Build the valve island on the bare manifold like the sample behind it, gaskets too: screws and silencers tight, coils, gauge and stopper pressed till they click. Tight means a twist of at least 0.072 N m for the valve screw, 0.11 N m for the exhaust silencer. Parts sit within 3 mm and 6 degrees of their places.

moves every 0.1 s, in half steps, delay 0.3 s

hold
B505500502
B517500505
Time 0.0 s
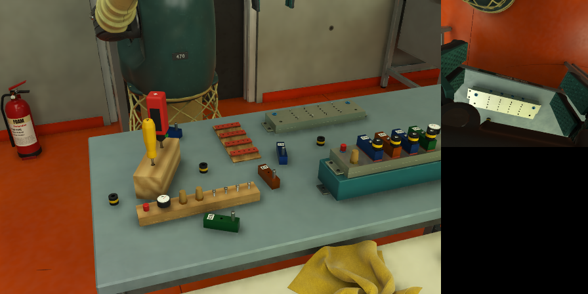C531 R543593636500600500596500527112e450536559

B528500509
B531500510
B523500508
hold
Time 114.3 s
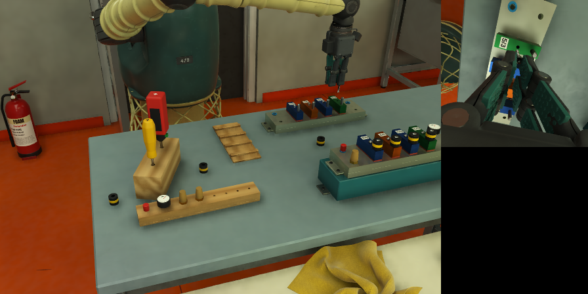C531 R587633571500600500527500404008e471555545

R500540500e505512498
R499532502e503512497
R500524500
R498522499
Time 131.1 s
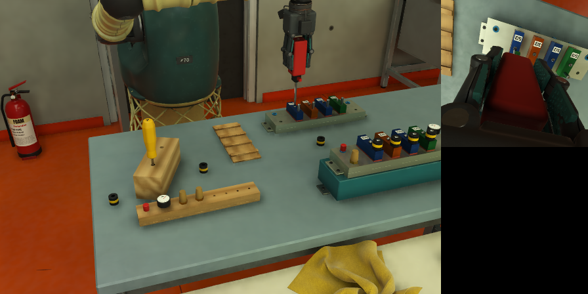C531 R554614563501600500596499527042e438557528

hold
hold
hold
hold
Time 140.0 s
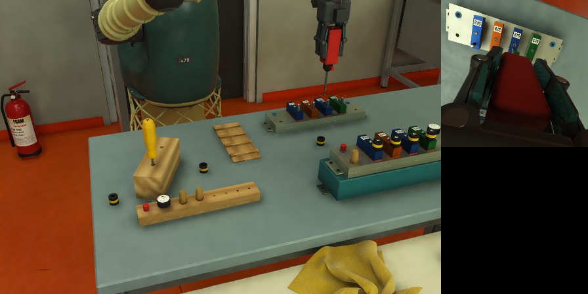C531 R579608570500600500596500527042e462555539

R500518500
R500518500
R500510500
R500508500
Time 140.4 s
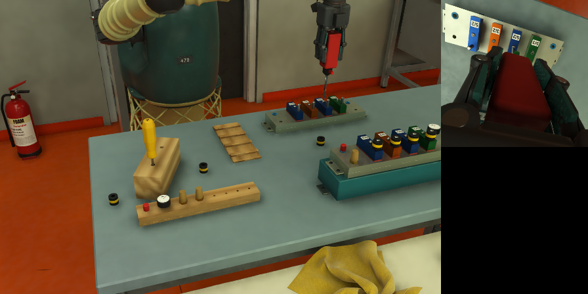C531 R580612570500600500596500527042e463557538

hold
hold
hold
R500508500
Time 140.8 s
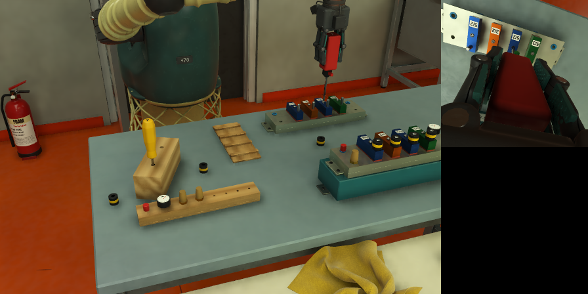C531 R579613570500600500596500527042e463557538

hold
hold
hold
R500508500
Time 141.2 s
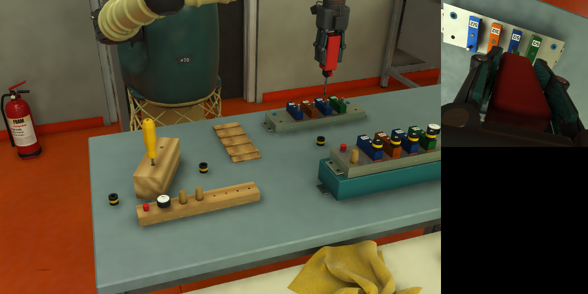C531 R579613570500600500596500527042e463557538

hold
hold
hold
R500508500
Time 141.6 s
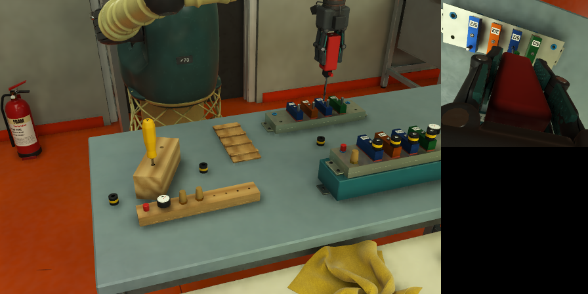C531 R579613570501600500596500527042e463557538

hold
R501510498
hold
hold
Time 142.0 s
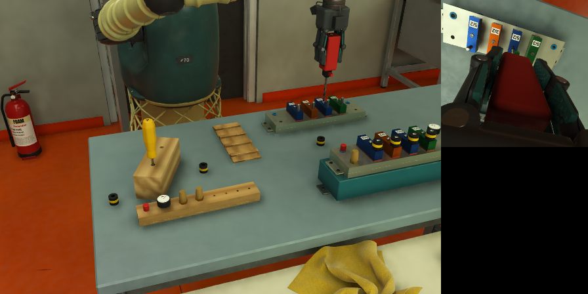C531 R579613570501600500596500527042e463557538

R500510500
hold
hold
hold
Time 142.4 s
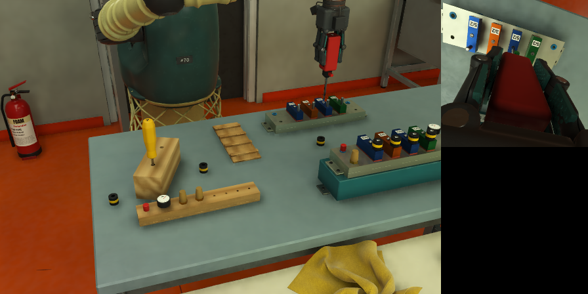C531 R579613570501600500596499527042e463558538

hold
R500510500
hold
hold
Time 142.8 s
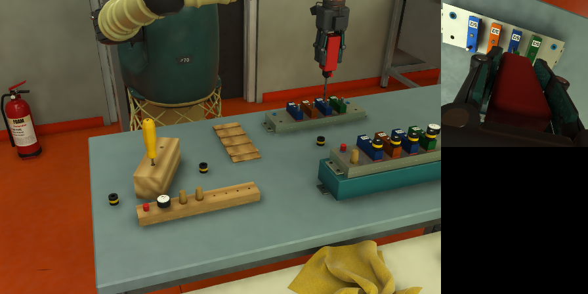C531 R579613570501600500596499527042e463558538

hold
hold
R500510500
hold
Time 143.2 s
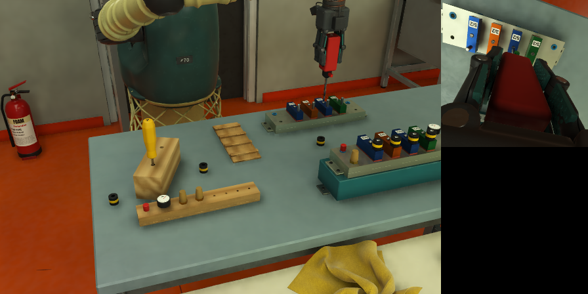C531 R579614570501600500596499527042e463558538

hold
R501508498
hold
hold
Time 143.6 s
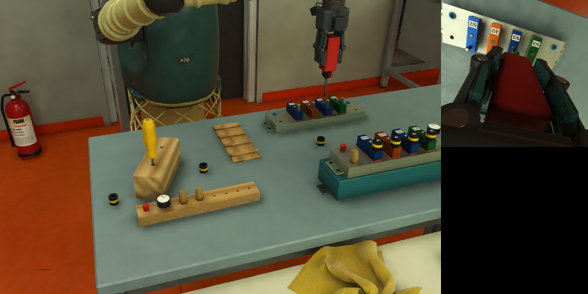C531 R579614570501600500596499527042e463558538

hold
hold
hold
hold
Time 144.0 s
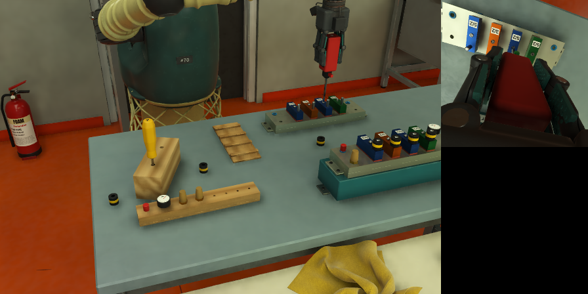C531 R579614570501600500596499528042e462558538

R502496501
R506482502
R522468505
R539456510
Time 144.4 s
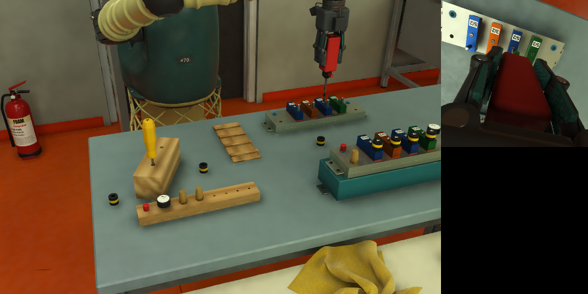C531 R579614570501600500596499529042e462558538

R551450517
R545472516
R536494508
R524502504
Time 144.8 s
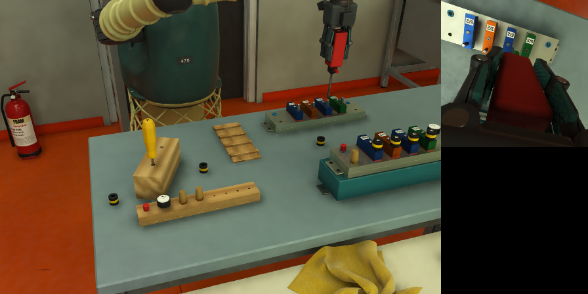C531 R586608572499600500596500527042e469556543

hold
hold
R500498500
hold
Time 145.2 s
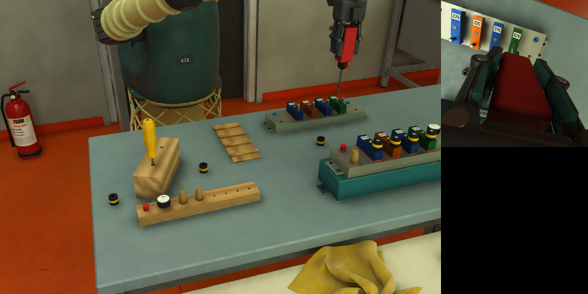C531 R592608573500600500596500527042e474557546

hold
hold
R499504502
R501510503
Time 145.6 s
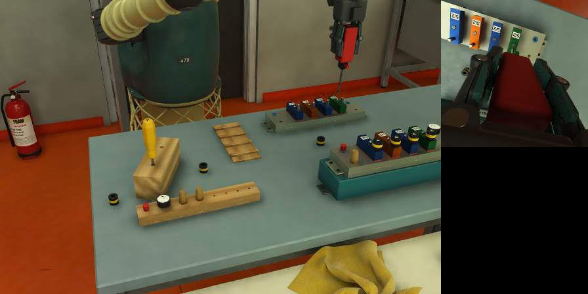C531 R592608573500600500596500527042e474557546

R501516503
R499516502
R499518502
R499518502
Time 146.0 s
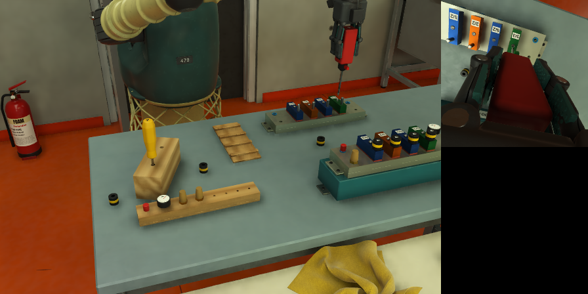C531 R592610573500600500596500527042e474558546

hold
R500508500
hold
hold
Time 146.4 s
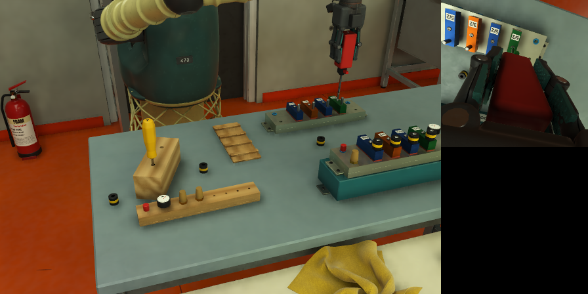C531 R592613574500600500596500527042e474559545

hold
hold
hold
hold
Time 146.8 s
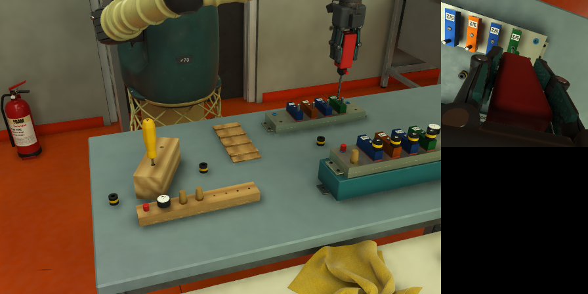C531 R592613574500600500596500527042e474559545

R500508500
hold
hold
hold
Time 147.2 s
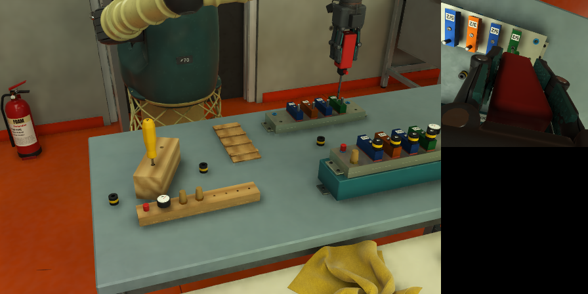C531 R592613574500600500596500527042e474559545

R500508500
hold
hold
R500508500
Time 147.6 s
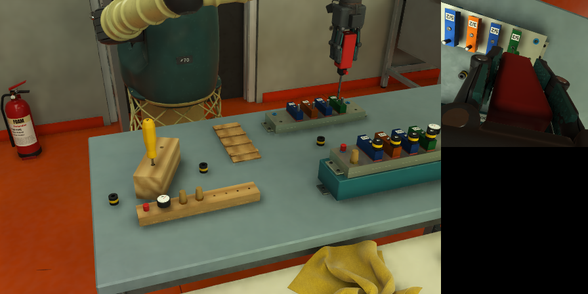C531 R592613574500600500596500527042e474559545

R500510500
hold
hold
hold
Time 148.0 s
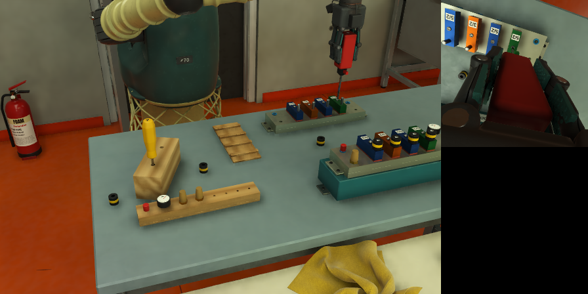C531 R592613574500600500596500527042e474559545

hold
hold
R500510500
hold
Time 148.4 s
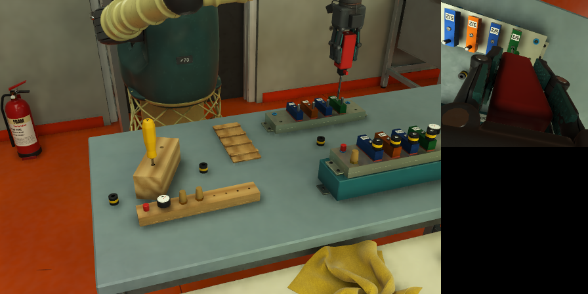C531 R592613574500600500596500527042e474559545

hold
hold
R500510500
hold
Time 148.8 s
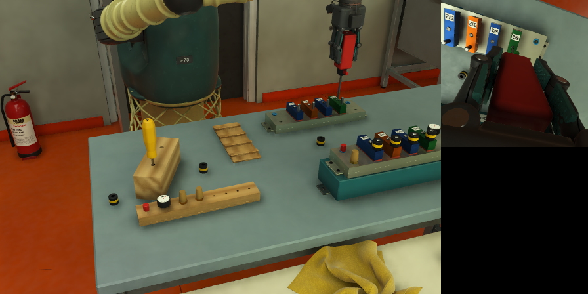C531 R592613574500600500596500527042e474559545

hold
hold
hold
hold
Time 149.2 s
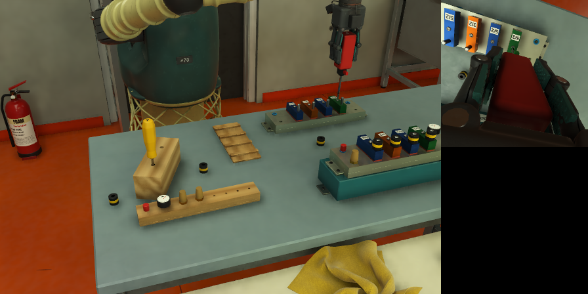C531 R592614574500600500596500527042e474559545

hold
R501508498
hold
hold
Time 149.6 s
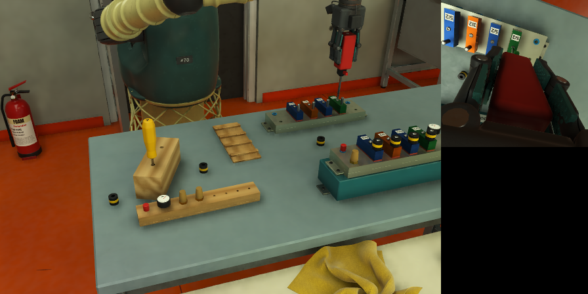C531 R592614574500600500596500527042e474559545

hold
hold
hold
hold
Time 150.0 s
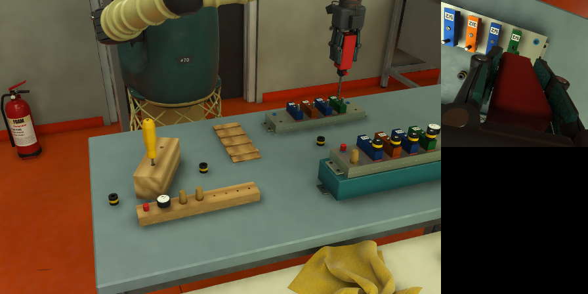C531 R592614573500600501596500528042e474560545

hold
hold
R502488501
R496468498
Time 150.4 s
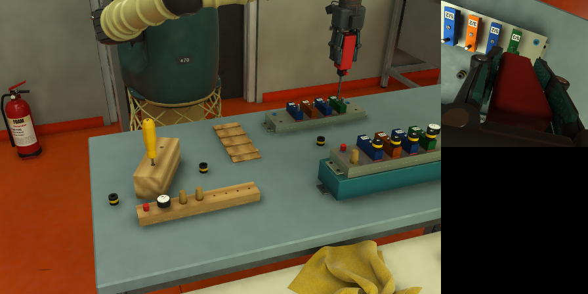C531 R592614573500600501596499529042e474560545

R467448484498510499500
R434430466498516499500
R403430452499526502500
R402468449502530501500
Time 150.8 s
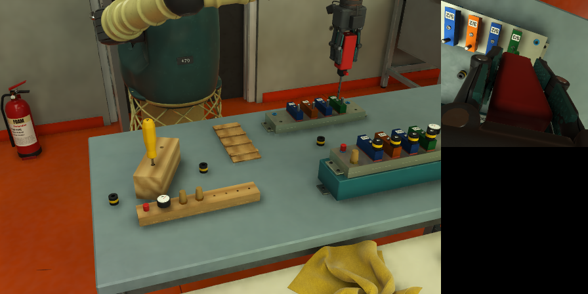C531 R591613573500600501596499527042e472558544

R406484444501536503500
R402482449501540503500
R397480451500544500500
R396484447500546500500
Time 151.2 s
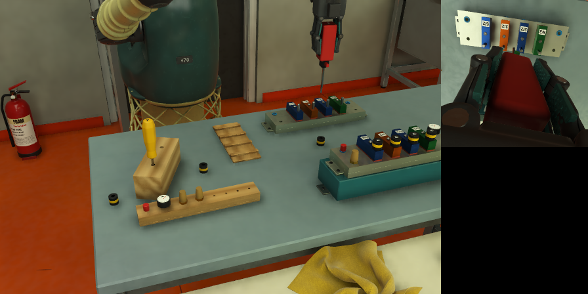C531 R570603561500600500600500505042e452551536

R398488443501548503500
R397490445501548503500
R396490447501550503500
R396492447499552502500
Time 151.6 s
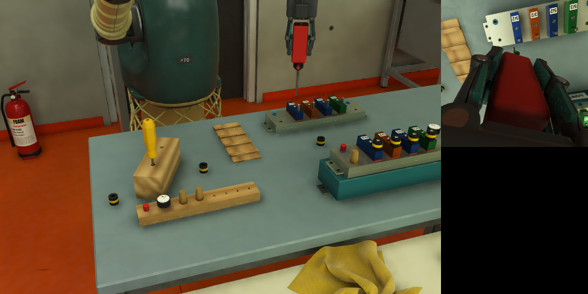C531 R549600550501600500596499472042e429547530

R397494445500554500500
R396496447502554501500
R398496447501552503500
R400498448499552502500
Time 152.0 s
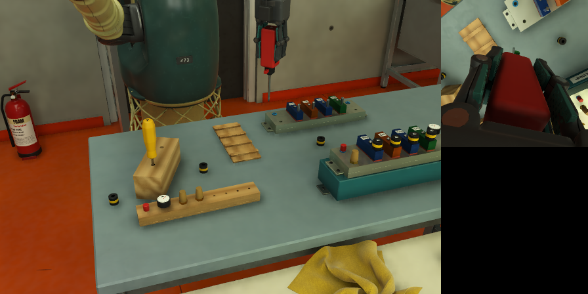C531 R527598539501600500579499438042e406543529

R400500448499552502500
R396500447499550502500e401506514
R397504445500548500500
R399506446500548500500
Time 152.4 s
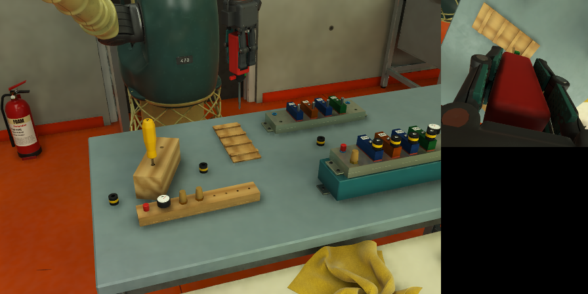C531 R505598527501600500549500413042e384542531

R400508448501546503500
R401510451501542503500
R404514450499538502500
R406518451499536502500
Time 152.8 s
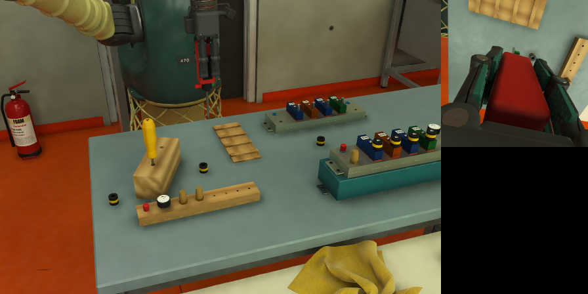C531 R483600515501600500516500401042e364545535

R417520455499530502500
R433518464500522500500e447528513
R452514474
R468510483499504502500
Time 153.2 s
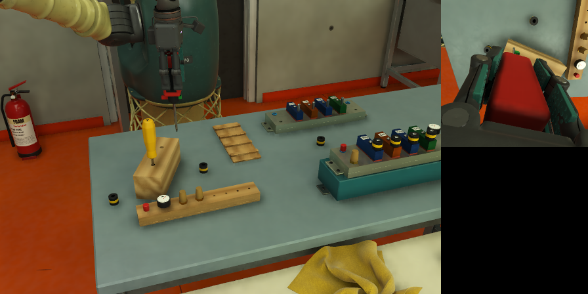C531 R463604505500600500489500401042e347549539

R485504494
hold
hold
R502498501
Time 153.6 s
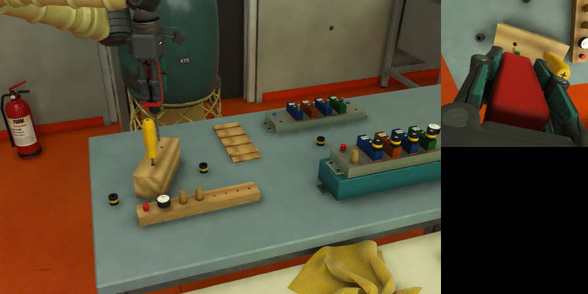C531 R455607501500600500484500401042e342553541

hold
hold
hold
R504496502
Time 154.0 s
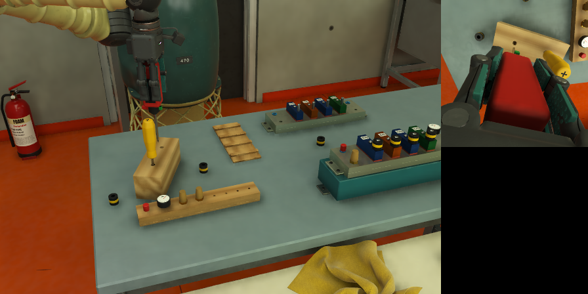C531 R456607501500600500484500401042e342552541

hold
R502498501
hold
hold
R506502502
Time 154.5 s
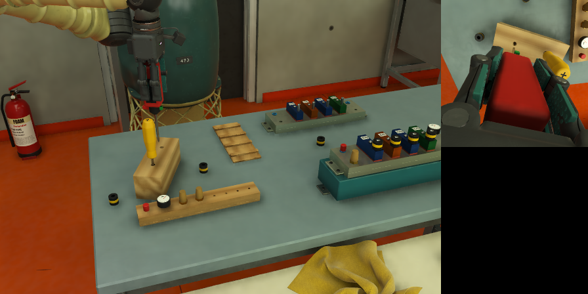C531 R456607501500600500484500401042e342552541

R510506502499500502500
R511510500
R508512501499500502500
R506514502
R502514501
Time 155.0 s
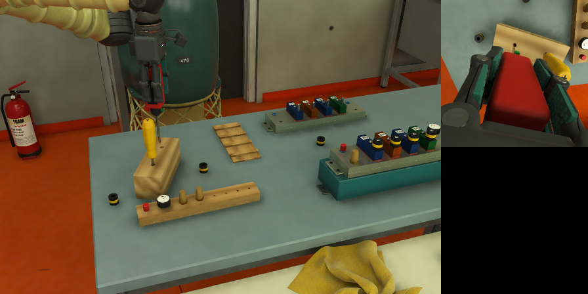C531 R457609501499600500484500401042e343552540

R502514501
R502512501
R501506503
hold
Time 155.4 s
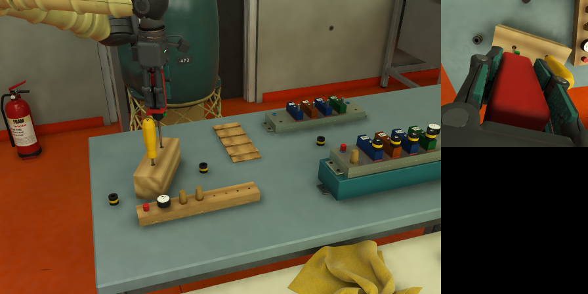C531 R458612501499600500484499401042e344553539

hold
hold
R500514500
R500530500
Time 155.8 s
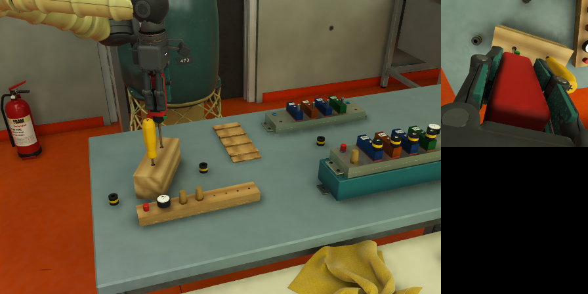C531 R458614501499600499484499401042e344554539

R500542500
R502544501
R501538503
R501530503
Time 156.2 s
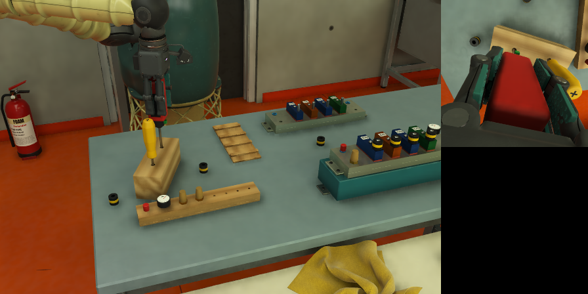C531 R458619501499600500484499401042e344556538

R499516502
R500508500
hold
hold
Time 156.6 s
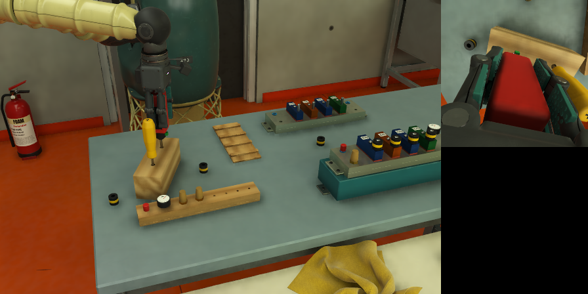C531 R458627501499600499484499401042e344558537

R502500501500500500513
hold
hold
hold
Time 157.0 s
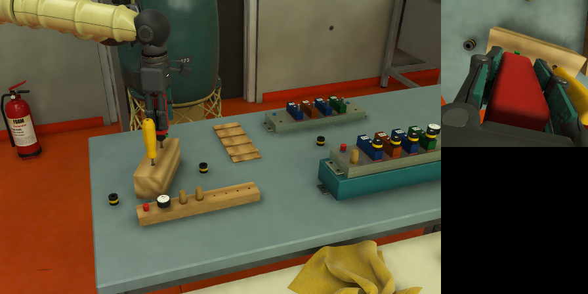C531 R458627501499600499484499401042e344558537

R499498502
R499482502
R500462500502500501500
R502436501e501484507
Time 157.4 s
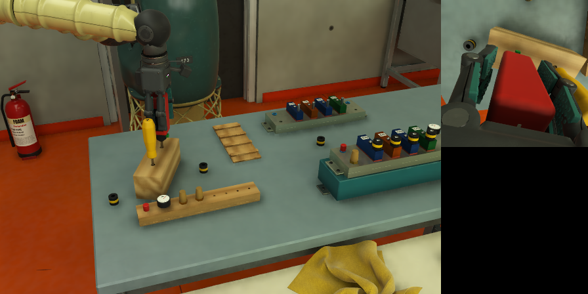C531 R458627501499600499484499401055e344558537

R502418501
R502404501501500498500
R505400493499498497500
R515424463498494499500
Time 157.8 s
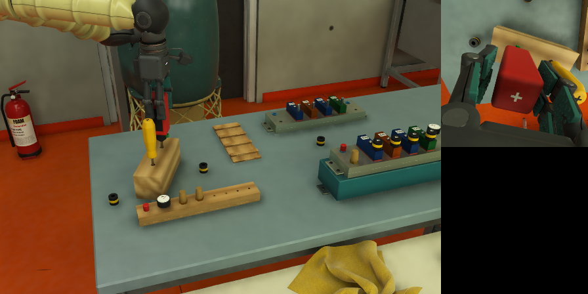C531 R458615501499600500484500401055e344555539

R525458428500490500477
R534488406502486501500
R534506402500484500500
R534522406498480499500
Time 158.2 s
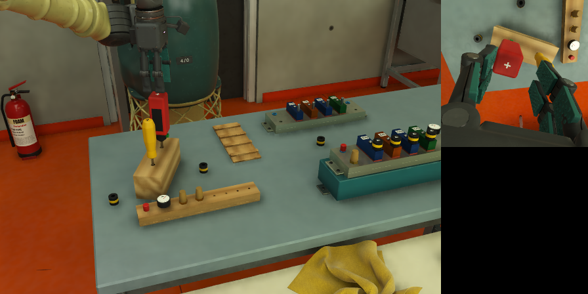C531 R461598493500600500488500401053e349549539

R533536410497478501500e559530462
R530556415497478501500
R527572424498478499500
R521584439498478499500
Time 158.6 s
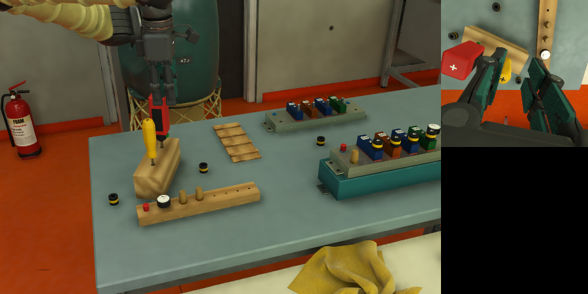C531 R468602473500600501502501400032e362553531

R515592452498480499500
R514598467497480501500
R509600478497482501500
R505588487498486499500
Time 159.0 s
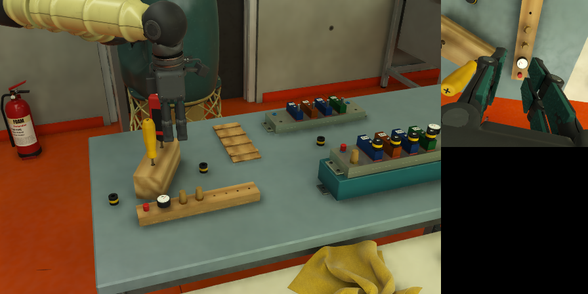C531 R472618459500600501518501402032e371562524

R502572494498490499500
R500552500498494499500
R500534500
R500516500
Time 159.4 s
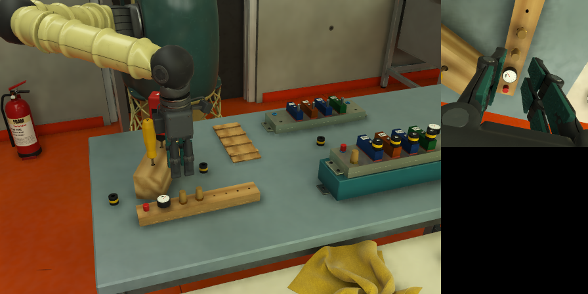C531 R474637456500600501529501404032e373570521

hold
hold
R501498503
hold
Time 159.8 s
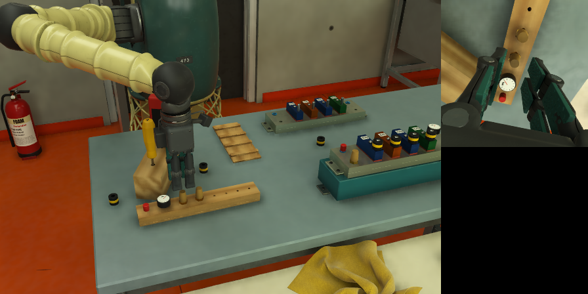C531 R474642455500600500529500404032e373572521

hold
R500516500
R500534500
R500544500
